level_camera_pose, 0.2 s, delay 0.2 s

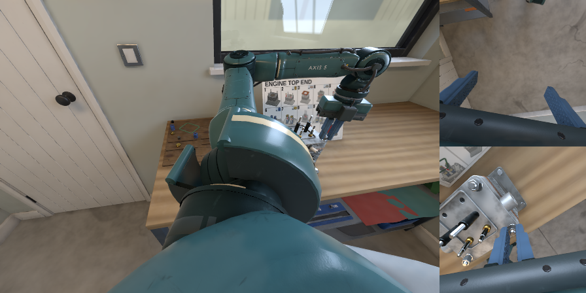R 350 281 393, 0 100 0, 97 0 -24, 12. L -459 231 -36, 0 100 0, -22 0 -98, 110. Base. Head -77 40. Camera 455, 0 64 77, 100 0 0
R587570348500600500597500476012 L385558241500600500478500402110 B500500500 E500500

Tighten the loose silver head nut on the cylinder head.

R587570349500600500569500427000 E501500
